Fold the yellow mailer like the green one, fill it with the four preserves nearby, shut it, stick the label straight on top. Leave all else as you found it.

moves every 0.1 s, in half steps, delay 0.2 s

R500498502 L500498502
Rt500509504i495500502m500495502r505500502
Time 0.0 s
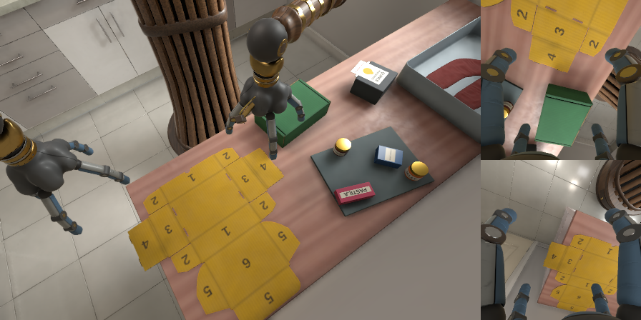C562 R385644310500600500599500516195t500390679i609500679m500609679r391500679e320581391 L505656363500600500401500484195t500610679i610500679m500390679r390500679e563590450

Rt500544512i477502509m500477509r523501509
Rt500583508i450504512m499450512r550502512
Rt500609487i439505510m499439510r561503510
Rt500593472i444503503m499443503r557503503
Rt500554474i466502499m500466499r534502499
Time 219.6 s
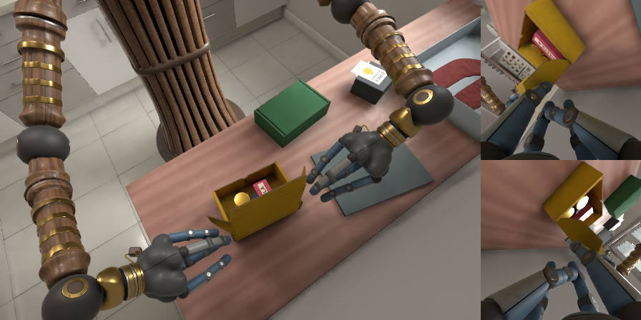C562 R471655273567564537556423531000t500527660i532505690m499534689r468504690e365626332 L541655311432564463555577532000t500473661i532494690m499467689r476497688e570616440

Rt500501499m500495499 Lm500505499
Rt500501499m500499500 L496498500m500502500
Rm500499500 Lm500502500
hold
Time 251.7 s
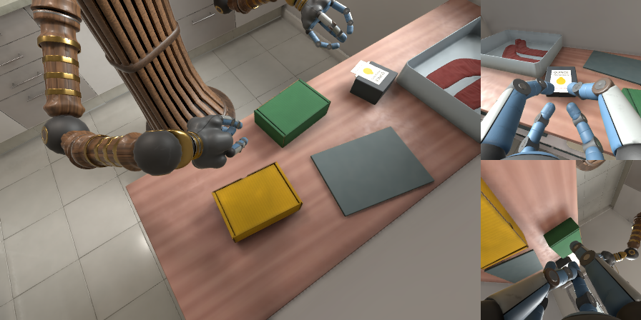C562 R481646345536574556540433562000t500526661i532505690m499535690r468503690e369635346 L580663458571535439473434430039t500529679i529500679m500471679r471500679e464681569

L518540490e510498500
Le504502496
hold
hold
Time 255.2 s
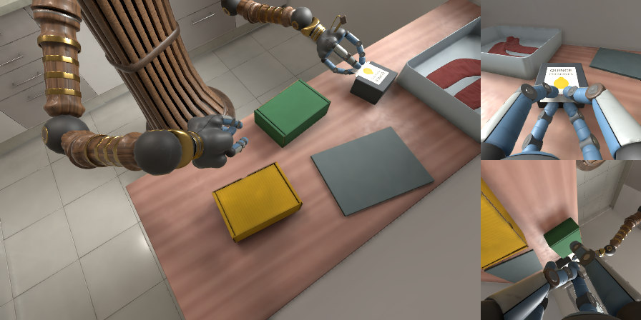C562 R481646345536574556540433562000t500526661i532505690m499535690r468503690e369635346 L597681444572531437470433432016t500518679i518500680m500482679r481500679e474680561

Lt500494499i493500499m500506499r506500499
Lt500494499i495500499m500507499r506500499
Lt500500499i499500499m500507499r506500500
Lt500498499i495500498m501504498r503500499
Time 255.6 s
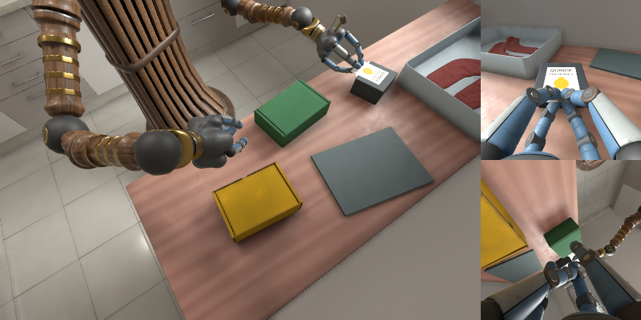C562 R481646345536574556540433562000t500526661i532505690m499535690r468503690e369635346 L597681444572531437470433432007t500513679i513500680m500486680r486500679e474680561

Lt500494496i489500494m501509494r508500495
Lt500489495i484499491m500514491r513500491
Lt500489494i483499490m500516490r515500490
Li483499490r514500491
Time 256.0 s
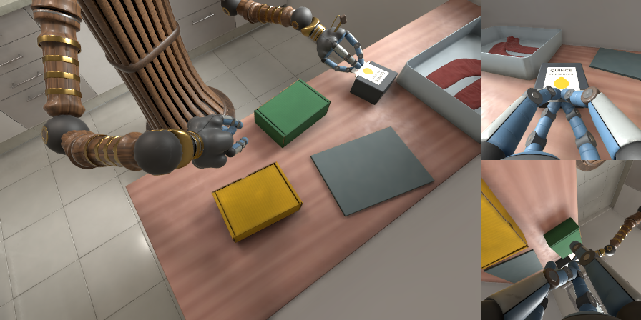C562 R481646345536574556540433562000t500526661i532505690m499535690r468503690e369635346 L597680444572530437470433432004t500512679i512501680m500488679r488500679e474680561

hold
L498502502
Lr513500492
L496500502
L494488506e512496510
L490474510e512494514
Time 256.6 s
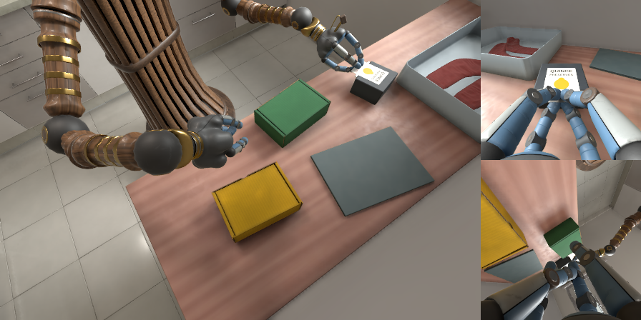C562 R481646345536574556540433562000t500526661i532505690m499535690r468503690e369635346 L597680444572530437470433433003t500511679i512500680m500489679r489500678e474680560

L484458514i484499490m500514491e504496510
L482448518t500492495i486499492m499511494r510500494
L482440516t500493496i489498493m499509495r508500495
L482432518e516492514
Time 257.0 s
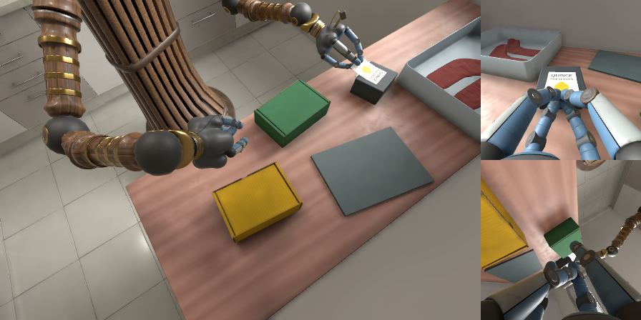C562 R481646345536574556540433562000t500526661i532505690m499535690r468503690e369635346 L595674446572530437470433432002t500511678i511500679m500489678r489500678e474680563

L479426523m500509495e520490520
L473422527e516490518
L465418535t500492496i487499493m500511494r510500495e508492518
L461422537t500491495i485499492m500513493r512500494e504492520
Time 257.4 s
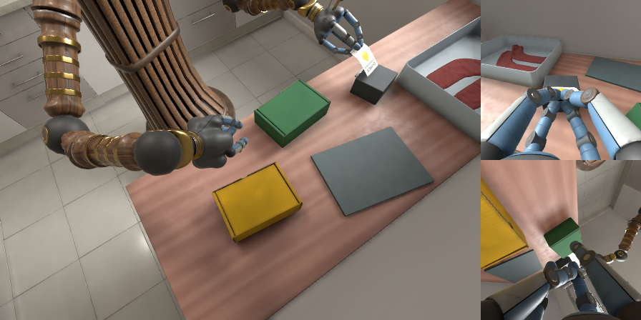C562 R481646345536574556540433562000t500526661i532505690m499535690r468503690e369635346 L590658450572531438470433432002t500511678i511500679m500489679r489500678e476678566

L473452525i484499491m500514492r513500493e504494512
Lt500490494r513500492e504498504
Lt500492495i486499492m500512493r510500494
Lt500493496i488499493m499509495r508500495
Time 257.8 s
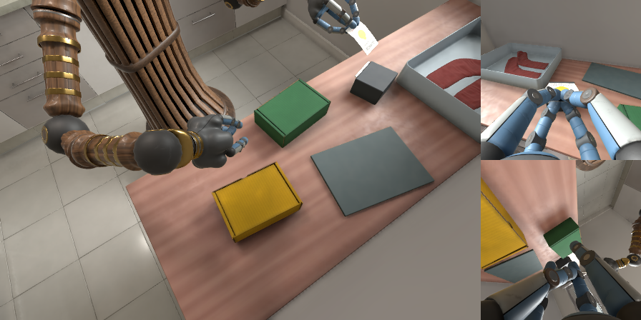C562 R481646345536574556540433562000t500526661i532505690m499535690r468503690e369635346 L584645456572531437470433432002t500511678i511500679m500489679r489500678e477677569

R498498496500502500500 L494500498
R491500466498510500500 L473500471500504500500
R486504434494518498500 L454502437500506500500t500494496m500510494e501510462
R484508418494522498500 L444502423500506500500e501510456
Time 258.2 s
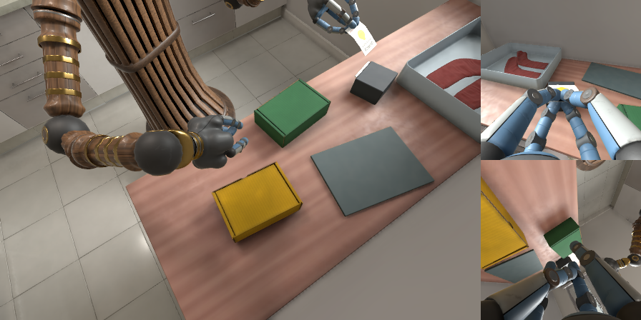C562 R481646344537574556542433562000t500526661i532505690m499535690r468503690e368635346 L583646455571531437469433432002t500511678i511500679m500489679r488500678e476678567

R484508414494524500500 L442502423500508500500e493512448
R486508418494524500500 L444502425500508500500e474520431
R486506420492524498500 L444502425498506500500e476516435
R486506418492524498500 L442504425498506500500i488498493e495506454
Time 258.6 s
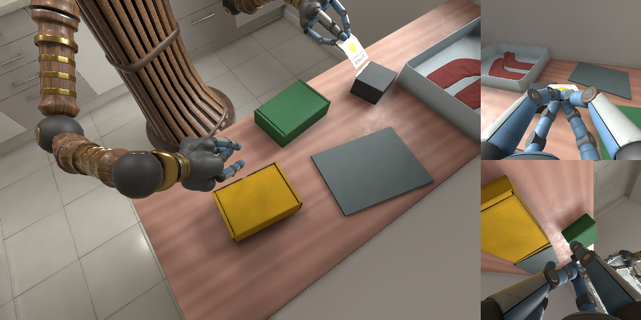C562 R478648325546576546551435556000t500526661i532505690m499535690r468503690e364633345 L571647437567531433466433434003t500511678i511500679m500489679r489500678e473681555

R486506418492526498500 L444504427500508500500e511500466
R486506420492524500500 L446504425500508500500e519496468
R486506420494524500500 L444502425498508498500e525494469
R488508420494524498500 L444500425498508498500m499510495e529492469
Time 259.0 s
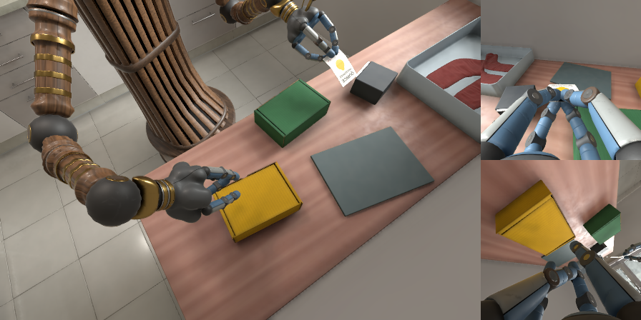C562 R476651305554577533560437549000t500526661i532505690m499535690r468503690e361630344 L559648419564532430463433436003t500511678i511500679m500489679r489500678e474682546

R488508426492522500500 L444502425500508500500t500493496i487498492m499511494r510499494e533490465
R493500456494514500500 L444502427500508500500t500494497i488498493m499510495r509499495e533486463
R498496488 L444502427498508500500m499509495r509500495e535486461
R500496504498502500500 L444502427498508500500t500493497m499510495r510500495e537484457
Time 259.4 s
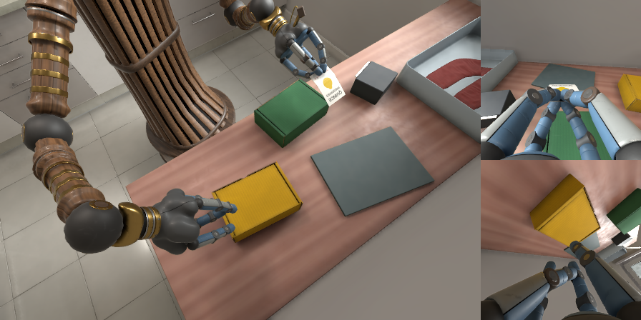C562 R474653289558578522567438541000t500526661i532505690m499535690r468503690e361628343 L548648404560531427459433438003t500511678i511500679m500489679r489500678e479681540

L444502427500508500500t500492496i486498492m499511494r512500494e537482453
R500498504 L444502425498508498500t500491495i484498491m499513493r513500492e533478449
L444502425498508498500i484498490m499514492r514500491e531478447
L444502427500508500500e523480441
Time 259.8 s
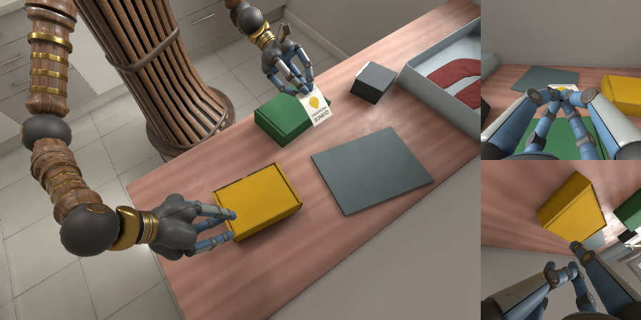C562 R473652287559578520568439540000t500526661i532505690m499535690r468503690e361628343 L535649386556532423456433440003t500511678i511499679m499488679r489499678e487677531

L444502427500508500500m499513493e502486436
L444502425498508500500e484492434
L444502425498508500500e476494435
L442502425498508500500e472492433
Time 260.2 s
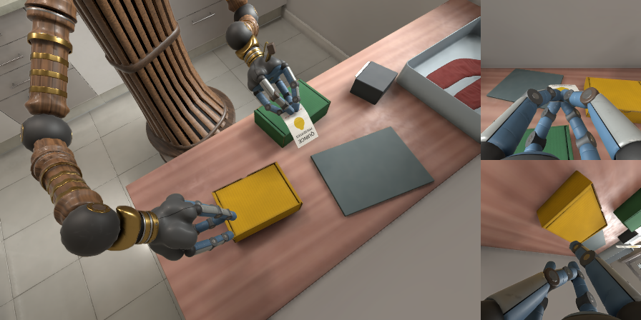C562 R473653287559578520568439540000t500526661i532505690m499535690r468503690e361628343 L522650366551531420452433443002t500510678i510499679m500489679r489499678e489673514

L442502423500508500500e470490431
L442502421500508498500e466486431
L442502421498508498500e464484433
L446502427498508500500e467484439
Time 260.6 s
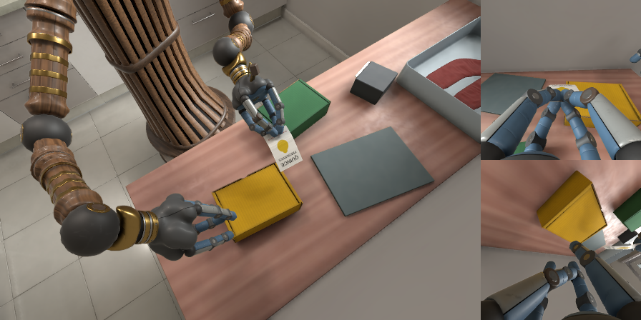C562 R473653287559578520568439540000t500526661i532505690m499535690r468503690e361628343 L509651347547532417449433446002t500510678i510499679m500489679r489499678e483671499

L450504437498508500500e469484445
L459510451t500490494m499512493e467490457
L467520463e461496467
L473536473e456504481
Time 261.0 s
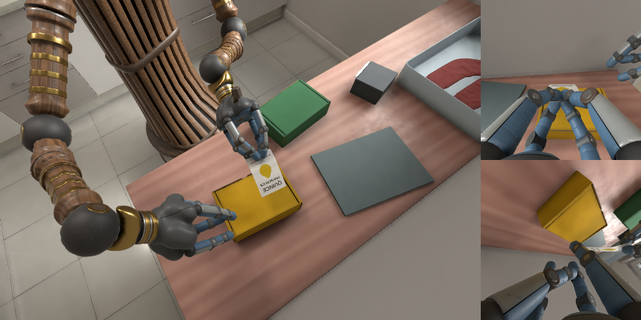C562 R473653287559578520568439540000t500526661i532505690m499535690r468503690e361628343 L497652331542531415446433449002t500510678i510499679m500489679r489499678e475668487

L480546482e456508491
L490532494e472506497
L498510502500500500500e490500498
Lt500494496i489499494m500507496r510499494e500498496
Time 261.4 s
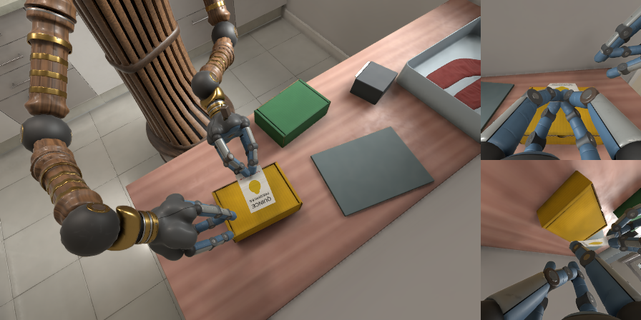C562 R473652287559578520568439540000t500526661i532505690m499535690r468503690e361628343 L491660324542531415446433449002t500510678i510499679m500488679r489499678e467669485

L502498504
Lt500494497r511500494
Lm499509496
Lm499509495r510501494
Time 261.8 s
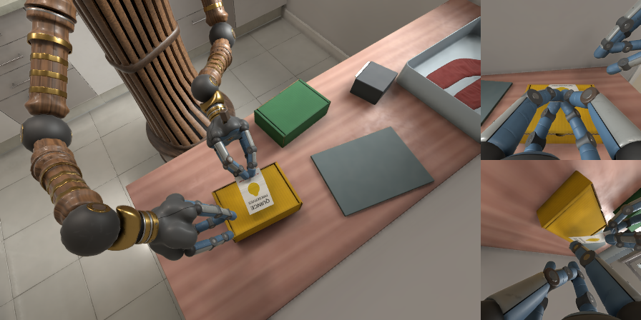C562 R473653287559578520568439540000t500526661i532505690m499535690r468503690e361628343 L491661325542531415446433449003t500510678i511499679m500488679r489499678e466669485

R500496504 L502494504
hold
R500496504
Lr510500494
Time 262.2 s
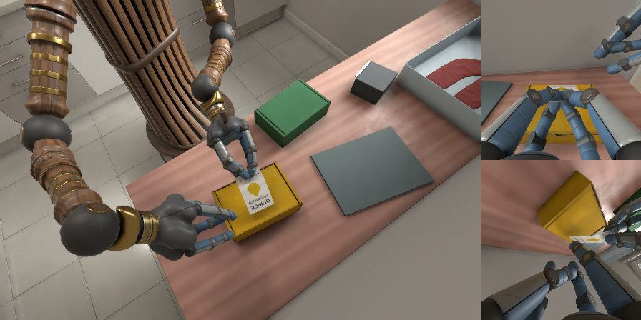C562 R474652287559578520568439540000t500526661i532505690m499535690r468503690e361628343 L491660325542531415446433449003t500510678i511499679m500488679r489499678e466669485

hold
L500506500
L504520494500498500500r511500494e482500492
L504530494e470502493
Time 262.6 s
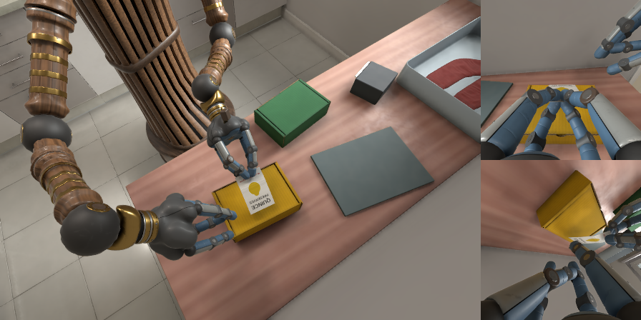C562 R474652287559578520568439540000t500526661i532505690m499535690r468503690e361628343 L492661325542531415446433449003t500510678i511499679m500488679r489499678e466669485

L498530498500498500500m499510495r511500493e474504497
R518502508 L498526504i489500494m499509496e480504500
R558514519 L498524508e484504502
R587524526 L498520508e486504504
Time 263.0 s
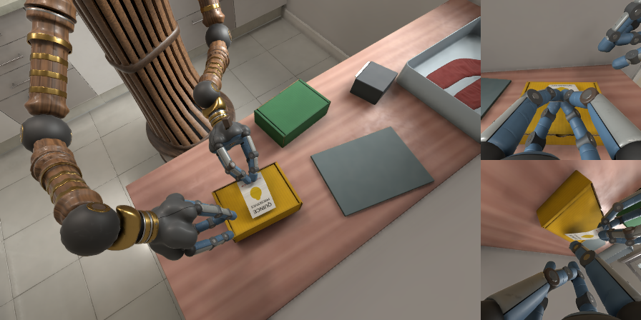C562 R474652287559578520568439540000t500526661i532505690m499535690r468503690e362628343 L492667323543531415447433448003t500510678i511499679m500488679r489499678e461671485

R587528528 L498520510m499509495r511499494e488504504
R577528524 L496516508e492504502
R569530524
R555536521 L498498504i488499493r509501495
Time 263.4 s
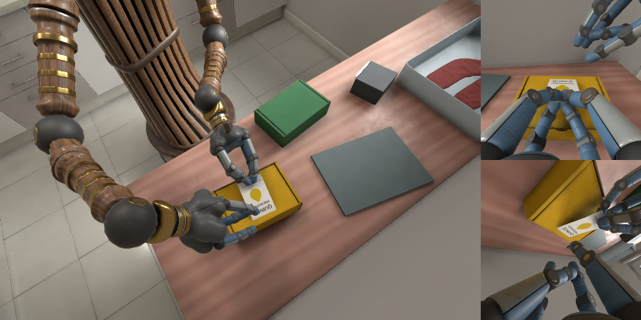C562 R492658292558579520568439540000t500526661i532505690m499535690r468503690e373629343 L492672325543531415447433448003t500510678i511499679m500488679r489499678e458672487

R532540513
R510542508 Li489499493r510501494
R500540504
R498536502e502510506 Li489499494
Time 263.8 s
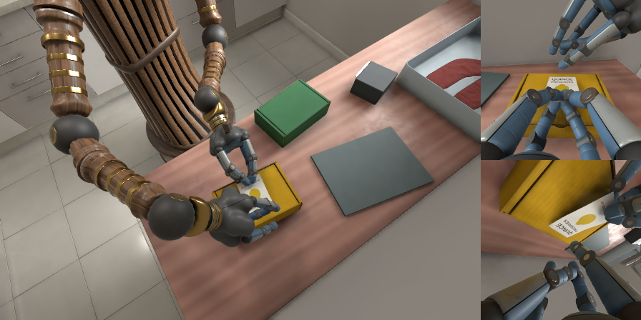C562 R502667295558579520568439540000t500526661i532505690m499535690r468503690e379632345 L492673325543531415447433448003t500510678i511499679m499488679r489499678e458672487

R500528502 Lt500494496r510500494
R500514502
R498504504i502500500
hold
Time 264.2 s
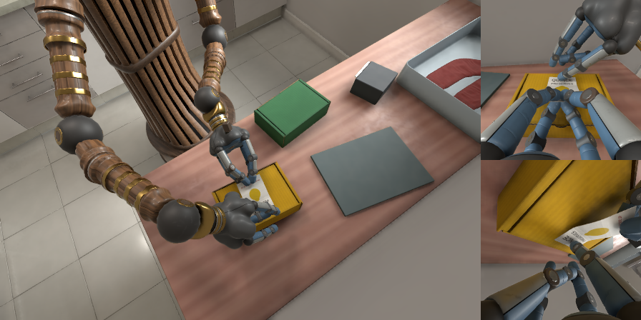C562 R502675295559578520568439540000t500526661i532506690m499535690r468503690e379634346 L491673325543531415447433448003t500511678i511499679m500488679r489499678e458673487

R500500504i502497500 Lr511500494
Ri501497500
Ri501496500 Lt500497499i494500497m500505498r506500497
Lt500499500i499500500m500501500r501500500
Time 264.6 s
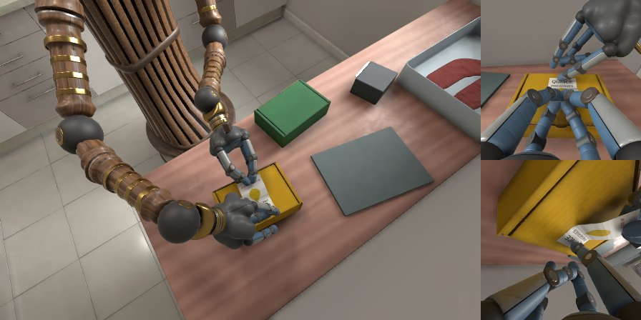C562 R502675295559578520568439540000t500526661i532507689m499535690r468503690e379634346 L492673325543531415447433448003t500511678i511499679m500488679r489499678e458672487

Ri500496500 Lt500501500i501500500m500499500r499500500
Ri499495500 Lt500501499i501500499m500498499r498500499
Lt500502499i502500499m500497499r498500499
Ri498495500 Lt500503500i503500500m500497500r497500500
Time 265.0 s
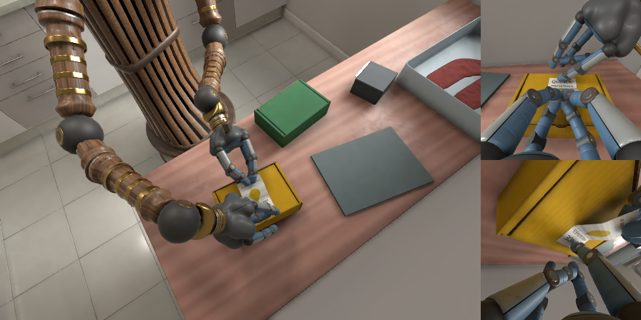C562 R502675295559578520568439540000t500526661i532507689m499535690r468503690e379634346 L491673325543531415447433448005t500512679i512500680m499487679r487499679e458673487

Ri498494500 Lt500506500i508500500m500492500r494500500
Ri499494500 Li506500500m501492501r493501501
Ri500494501 Lt500504501m502491501
Lt500502501r496501501
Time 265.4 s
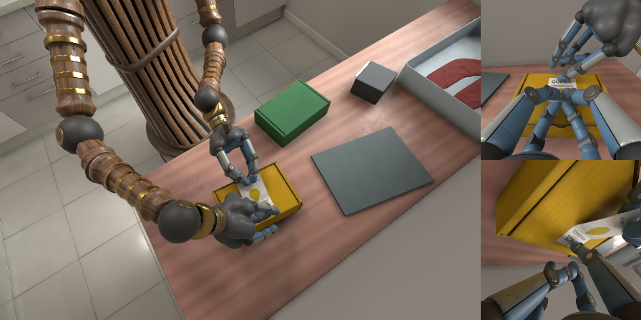C562 R502675295559578520568438540000t500526661i531507689m499535690r468503690e379634346 L491673325543531415447433448013t500517678i517500679m498484678r483499678e458672487

Ri501494501 L496498508r497501501
Ri502494501 L492498516e482506508
L487500528e474512517
Ri502493500 L481500538m499500500r500499500
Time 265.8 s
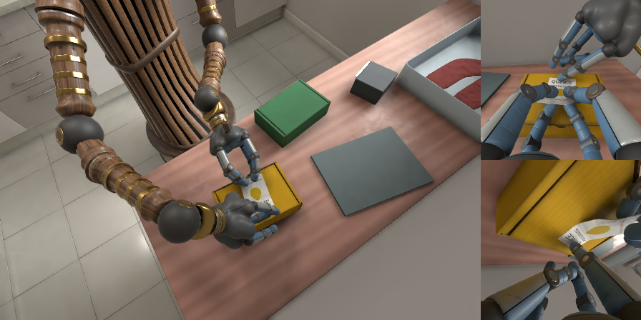C562 R502675295559578520568438540000t500526661i532506690m499535690r468503690e379634346 L491672325543531415447433448023t500520679i519500679m501477679r478500679e456673488

Ri501493500 L477502547m499501500r502499500
Ri504495501 L473504555m500503500
Ri503495500 L475512551502500500500m500503500
L485524530504500502500m500503499
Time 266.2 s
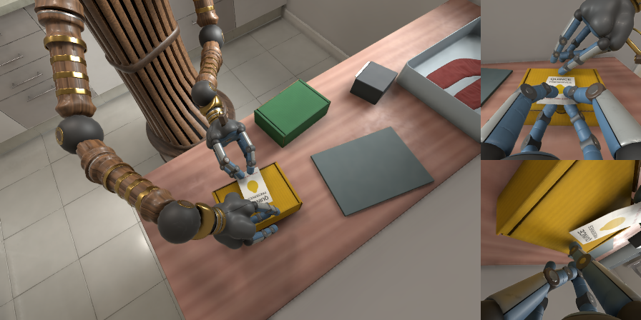C562 R502675296559578520568438540000t500526661i530505690m499535690r468503690e379634346 L487673334543531415447433448023t500520679i519500679m500477680r479500679e452678497

R496502508i504495500 L496532508508498504500
R491504522i503496499 L506542494512498506500m500502499
R483504536 L508538488510500506500
R481502540i507496501 L510524484506500504500
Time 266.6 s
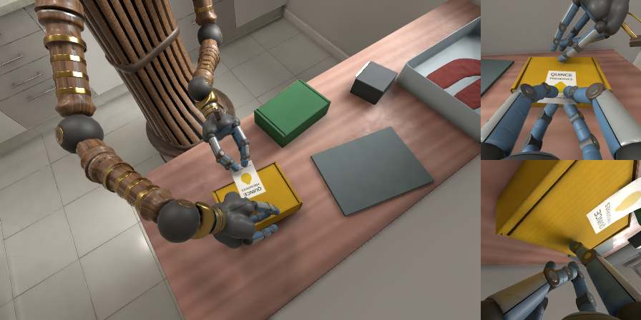C562 R501675296559578520568438540000t500526661i530505689m499535690r468503690e379635346 L484678339543535417448434446020t500520679i519500679m500480678r480500679e451679500

R481500542i509496503 L506512490
R483502540i510496503 L504510494i498496499r502501499
R483504538i509497503 Lt500500499i497495499r502502499
R483504540i508497503e476518515 Li497494498
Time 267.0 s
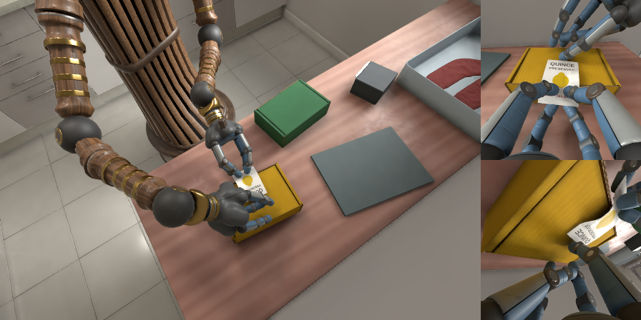C562 R497675305559578519568439540000t500526661i529504688m499535690r468503690e372642351 L486683337542539418450435443021t500520679i522504680m500479679r479498680e452678496

R483504540i507497502 Lm501502499r503503498
R483504540i506497502 Li496493499
R487504534i505497501 Lt500499500i495492499
R492502520 Lt500499499i495495498m500505498r505502498
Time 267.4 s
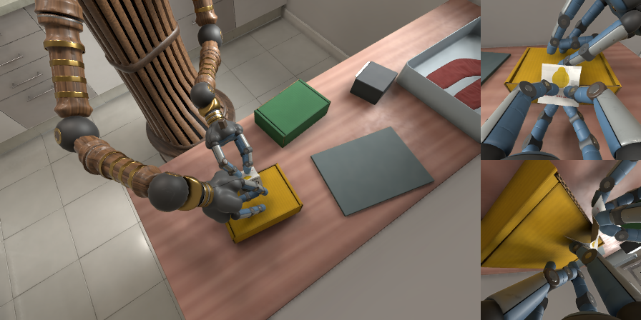C562 R494675311559578519568439540000t500526661i530505689m499535690r468503690e367645354 L486684337542539418450435443021t500520678i522504679m500479679r479498680e452678496

Ri506496502 Lt500496498i492496496m500509496r509502496
Ri508496502 Lm500508496
Lt500495498i491496496m501508496r509502496
Ri508496502 L500504500t500494498i490496495m501507496r509501496
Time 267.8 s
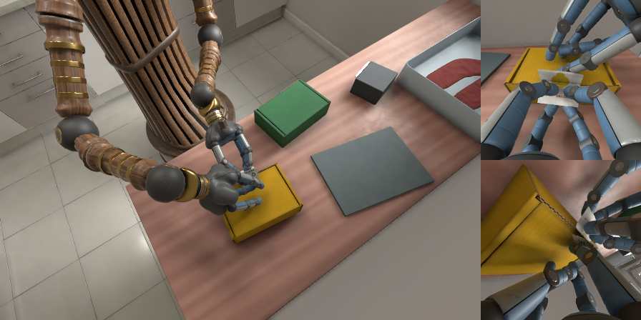C562 R492676316559578520568439540000t500526661i529506689m499535690r468503690e365648356 L486684337542539418450435443019t500520678i522504679m499482678r480498679e452678496

L500496504t500496498i492496496m501504498r506501497
Ri507495502 L498486506
Ri508495502 L498476504i492497496m500502499
Ri509494502 L500476504r502501499
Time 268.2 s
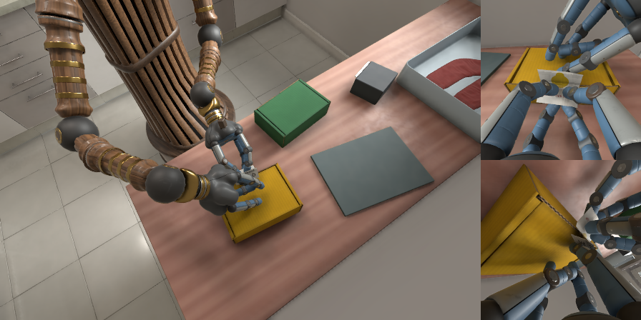C562 R492676315559578520568438540000t500526661i530506689m499535690r468503690e365648356 L485683337542540418450435443012t500517677i521503678m500486676r485499676e452678496

L500486504t500501501i501499501m500499501r499501501
Lm500498501
Ri510494503
Li499500500m499500500r501500500
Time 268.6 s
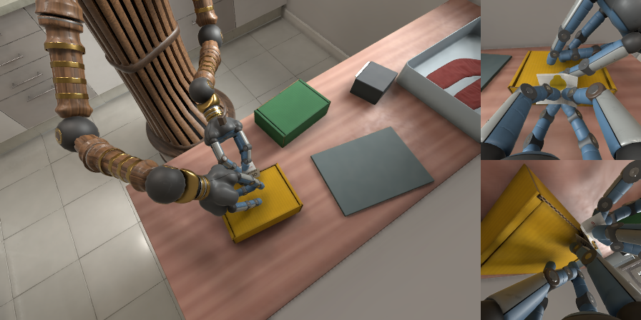C562 R492676315559578520568438540000t500526661i530506689m499535690r468503690e365648356 L485680337542540419450435442010t500516676i515500675m500487676r487500676e452678496

Lt500499499m500502499
Ri511494502 Lt500498499i498500499r502500499
R500498502500500500500i509494502 Lt500498499i498500499m500503499r502500499
Lr502500499
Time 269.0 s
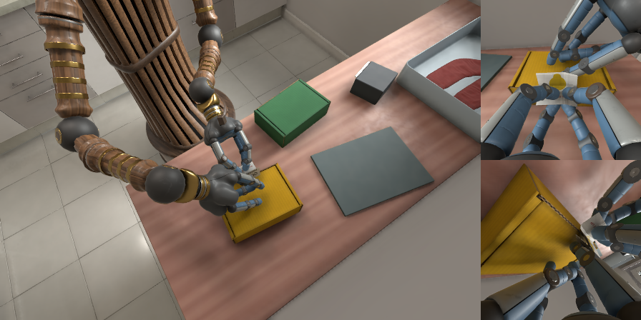C562 R492676315559578520568438540000t500526661i531506690m499535690r468503690e365648356 L485679337542540419450435442011t500517677i516500676m500486676r486500676e452678496

Ri511494502
Lt500499500i498500499
Ri509494501
Li499500500m500501500r501500500
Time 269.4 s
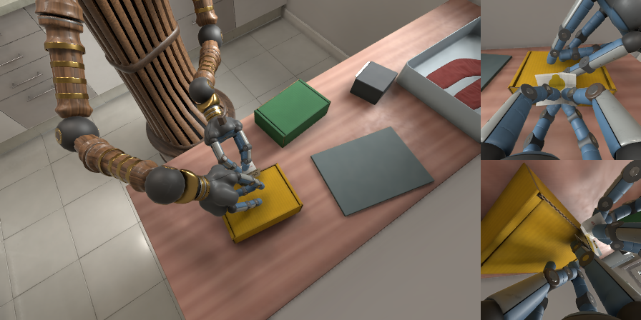C562 R492675315559578520568438540000t500526661i534505691m499535690r468503690e365648356 L485679337542540419450435442009t500516676i515500676m500487676r487500676e452678496

R502490498i509495501 Lt500501500i501500500m500500501r500500501
R506474490i504495501
R505462476i499498500 Lt500500501i500500501
R499458462i492504498 Lt500500501i500500501
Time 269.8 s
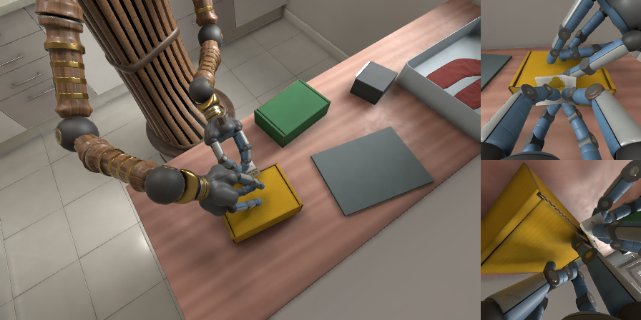C562 R492674314559578520568438540000t500526661i541501691m499535690r468503690e366646354 L485679337542540419450435442009t500516677i515500676m500487677r487500677e452678496

R491458452i491505498 L498490502498500500500t500499500m500501499r501500499
R489468460 L498484502t500498499i497500499m500503498r503500498
R494484482 L498490502498500498500t500497499
Li496500498m500503498r503499498
